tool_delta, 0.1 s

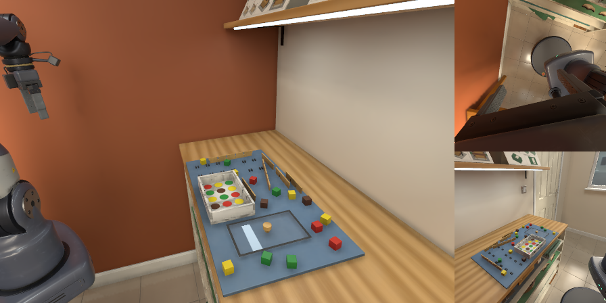R -578 177 732, 0 100 0, 75 0 -66, 110. Base. Camera 509, -2 42 91, 100 5 0

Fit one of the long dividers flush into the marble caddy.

R501500500500500500500 B519501466
